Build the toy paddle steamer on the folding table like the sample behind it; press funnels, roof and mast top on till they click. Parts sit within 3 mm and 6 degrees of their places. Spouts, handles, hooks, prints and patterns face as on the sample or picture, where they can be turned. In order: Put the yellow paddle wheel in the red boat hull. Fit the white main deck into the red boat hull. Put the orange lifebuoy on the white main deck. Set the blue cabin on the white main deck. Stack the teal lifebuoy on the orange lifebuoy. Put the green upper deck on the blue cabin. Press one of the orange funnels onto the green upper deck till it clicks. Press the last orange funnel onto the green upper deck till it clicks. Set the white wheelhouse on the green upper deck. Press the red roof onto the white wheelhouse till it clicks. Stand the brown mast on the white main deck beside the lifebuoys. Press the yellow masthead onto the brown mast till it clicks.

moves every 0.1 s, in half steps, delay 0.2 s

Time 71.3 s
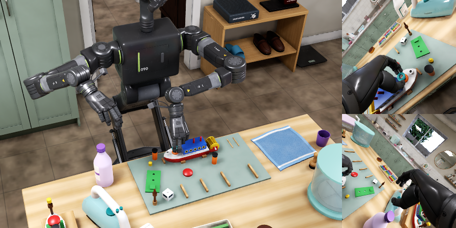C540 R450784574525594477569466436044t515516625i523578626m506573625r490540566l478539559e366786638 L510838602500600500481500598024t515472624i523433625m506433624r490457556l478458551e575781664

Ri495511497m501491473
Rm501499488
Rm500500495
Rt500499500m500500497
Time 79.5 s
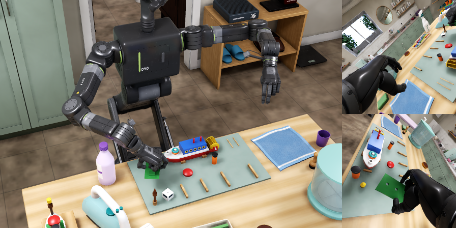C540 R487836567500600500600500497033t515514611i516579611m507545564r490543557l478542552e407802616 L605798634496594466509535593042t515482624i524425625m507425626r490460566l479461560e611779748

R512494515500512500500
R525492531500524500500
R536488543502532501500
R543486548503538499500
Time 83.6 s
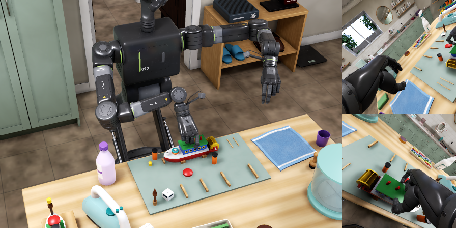C540 R528839609506600504536501407033t516514611i516579610m507545563r490543556l478541551e439808616 L605798634496594466508535593034t515477624i524428625m506428625r490460566l479461559e611779748

Rt500500501i500500501 Li500499500m500499500
R497500501t500499502i500502503
Rt499498504i500503504
Rt499498504i500503505
Rt498497506i500503506
Rt498498505i500502505
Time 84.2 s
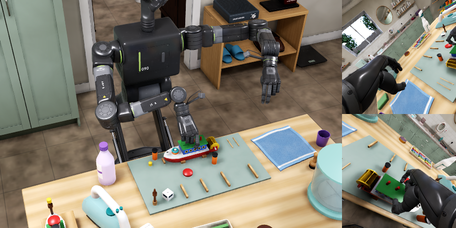C540 R528839609506600504536501407036t515512613i516582614m507545563r490543556l478541551e439808616 L605798634497594466509535593035t515478624i524428625m507428625r490459566l479461559e611779748

Rt500498503i500501502
Rt501499500m500499504r500498503l500499501
Ri500501499m500500506r500499503l501498505 L493498500
Rt501499499m500500506r500498507l500499504 L468506493
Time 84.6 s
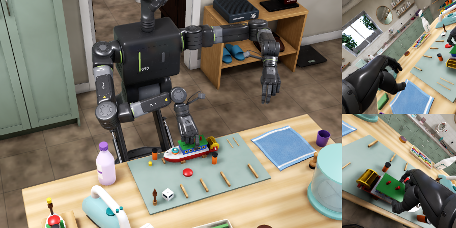C540 R528840609506600504536502407040t514509619i516584619m507545563r490543556l478541551e439808616 L605798634496594466509535593035t515478624i524428625m507428625r490459566l479461559e611779748

Rm500500506r500500504l500499503 L439516486502498501500
Rt500499500i499501500m500499505r500500502l500500502 L410526476
R497494501r500500502 L387532471501496498500e506492454
R494478498l501500502 L373536467501496498500e506488440
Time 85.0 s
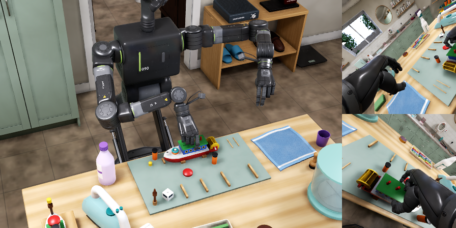C540 R528839609506600504536502407041t515509618i516585618m507544570r490541562l478540555e439808616 L599800632496594466508534594035t515478624i524428625m507428625r490459566l479461559e612779747

R488460497498498499500t500501498i500499498m500500501r500499504l501499503 L373534467501496498500
R467442488497494498500t500503500i501496500r500499502 L373538467502496501500
R447432479492490497500t500501498i500499498r500499502 L373538467502494501500
R421430467489488498500i500500499e418464486 L371536467
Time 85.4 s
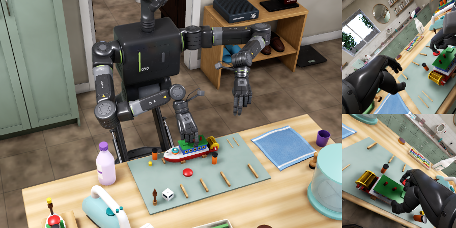C540 R527834608506600503537501407040t515509617i515585617m507543574r490541565l479539559e439806615 L572809625498594467506533594035t515478624i524428625m507428625r490459566l479461559e613778735

R404434460488486497500e393466492 L371534467500496500500
R394432457488484497500e380468500 L373536467500494500500
R392434457488482497500 L373538467501494498500
R393432455486482496500 L373538467e430522367
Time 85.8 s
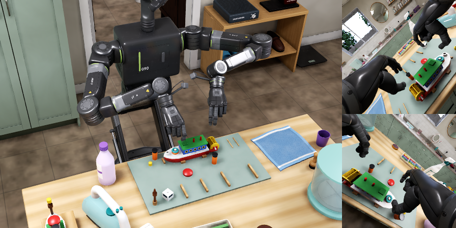C540 R513822602508600497544494410039t515510616i515584616m507543574r490540566l479539559e423799613 L549816619499595468503532595035t515478624i524428625m507428625r490459566l479461559e610779710

R394434457486482496500 L375538468500496500500e415522374
R393434458487484494500 L375536468502494501500e405524382
R393436458487484494500 L375538468e396528393
R394434457487482494500 L377536469500496500500e392526407
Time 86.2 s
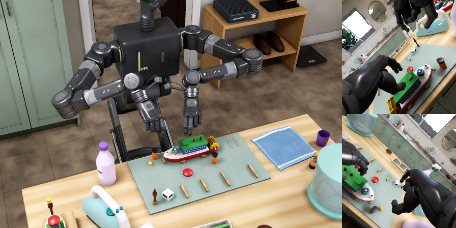C540 R488807591513598488556483419039t515510615i515584616m507543574r490540566l479539559e398794617 L520825611500595469499531595035t515478624i524428625m507428625r490459566l479461559e596783683

R397434456487482494500 L383536470500496500500
R397434456488484492500 L401528475500496500500
R402438459490484493500 L426522482
R420446469490486493500 L462510492
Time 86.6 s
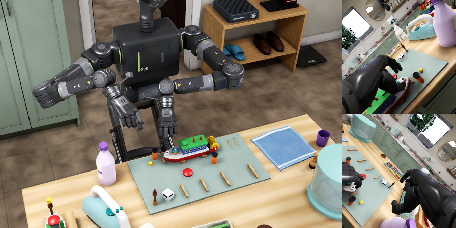C540 R469795582518597482563474427039t515510615i515584616m507543574r490540566l479539559e377789628 L498832605501595470496530595035t515478624i524428625m507428625r490459566l479461559e573789663

R442460476491490496500
R469476489
R489490498 L503496502500500500500
R499498502500500500500
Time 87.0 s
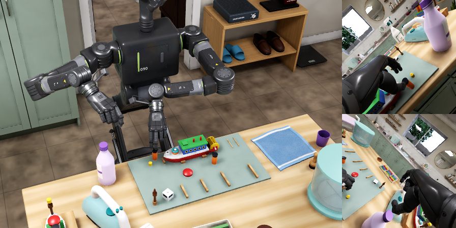C540 R451784574525594477569466436039t515510615i515584616m507543574r490540566l479539559e367787637 L487835602502595470495530595035t515478624i524428625m507428625r490459566l479461559e563792659

hold
hold
L501498503
R505496503
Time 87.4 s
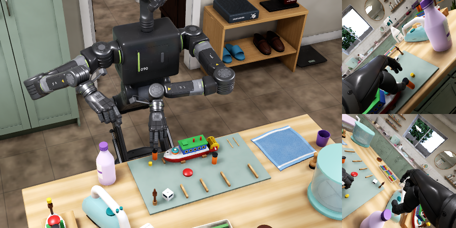C540 R450784574525594477569466436039t515510615i515584616m507543574r490540566l479539559e366786638 L487835602502595470495530595035t515478624i524428625m507428625r490459566l479461559e563792658

R507496504 L505498503
R507498504
L505498503
hold
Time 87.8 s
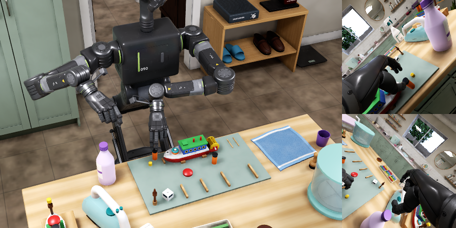C540 R450784574525594477569466436039t515510615i515584616m507543574r490540566l479539559e366786638 L488835602502595470495530595035t515478624i524428625m507428625r490459566l479461559e564792659

hold
L501516503e496504499
L501536503e496514499
L502552504497498501500e494528501
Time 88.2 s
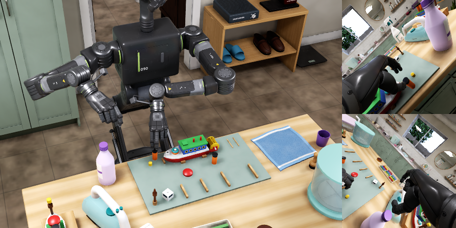C540 R451784574525594477569466436039t515510615i515584616m507543574r490540566l479539559e366787637 L488835602502595470495530595035t515478624i524428625m507428625r490459566l479461559e564792659

L502556504t500498500i500503500m500503500e495534504
L502544504t500496500i500502500m500502500
L501528503t501488498i499506499m500505499r500500498l500500498
L501514503t500498500i500502500m500501500r500501500l499500500
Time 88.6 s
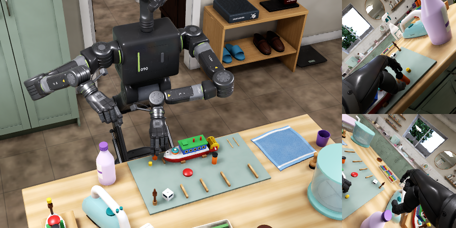C540 R451784574525594477569466436039t515510615i515584616m507543574r490540566l479539559e366787637 L488846602502595469494531595033t515477624i524429625m506429625r490459566l479461559e563797659

Lt500502500i501500500l500500501
Li501498501r500500501l500500501
Lt500500501i500502500m500502500
Lt500492500i500508500m500508500
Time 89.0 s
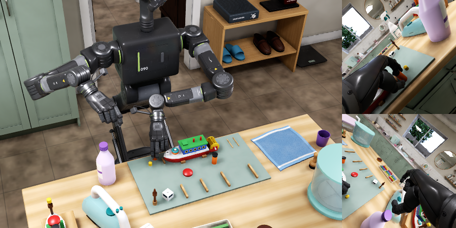C540 R451784574525594477569466436039t515510615i515584616m507543574r490540566l479539559e366786638 L488849602502595469494531595026t515472624i524432625m506432625r490460566l479461559e563800660

Lt500494500i500507500m500506500
Lt500492498i499505499m500504499r500500499l500500499
Lt501483494i498508497m499507496r500500497l500500498
Lt503472489i498513495m499512494l501500497
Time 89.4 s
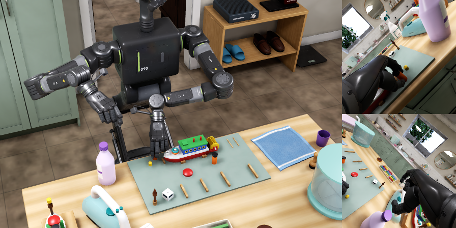C540 R451784574525594477569466436039t515510615i515584616m507543574r490540566l479539559e366786638 L488849602502595469494531595019t515470624i524437626m507437625r490460566l479461559e563800660

L503494502t503472489i498514495m499512495r500500497
L508478503t503473489i498515495m500512495r500500497l501499497
L516458505m500513495r500500497
L535438509502498501500r500500497l500500498e527460506
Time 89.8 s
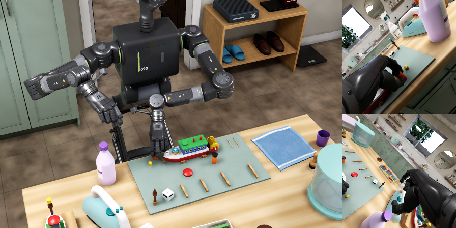C540 R451784574525594477569466436039t515510615i515584616m507543574r490540566l479539559e366786638 L488849602502595469494531595014t515467623i524438625m506438624r490460563l479461557e563799660

L553426514504496501500r500500497l500500498
L573428517504494501500
L585438520504492501500t503473488m499512495r500499498l500499498
L594448521506492502500e570462546
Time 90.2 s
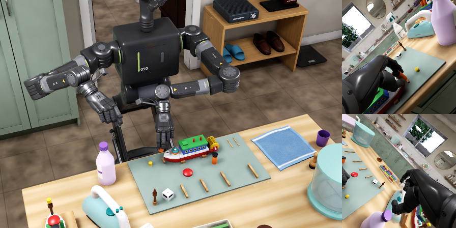C540 R451784574525594477569466436039t515510615i515584616m507543574r490540566l479539559e366786638 L497836604502596471492529595014t515467624i524438625m506438624r491460559l479460554e569792662

L597454524507492500500e573464553
L602464524507492500500r499499499l500499499e570472561
L602474524507492500500e567482566
L597484521506492502500e560486569
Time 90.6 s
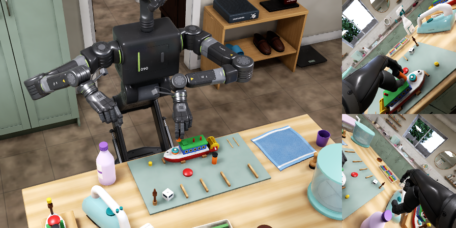C540 R451784574525594477569466436039t515510615i515584616m507543574r490540566l479539559e366786638 L516826608503597475487525596014t515467624i524438625m506438624r491459558l479459552e584785671

L585498520506494502500r500499499l500499499
L561508514504496501500
L537514510503496499500
L516510505
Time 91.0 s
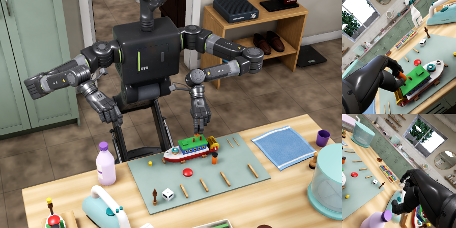C540 R451784574525594477569466436039t515510615i515584616m507543574r490540566l479539559e366786638 L535824612503598479482521596014t515467623i524438625m506438624r490458556l478458551e597782685

hold
hold
hold
L502500504496500502500
L501502506493500503500
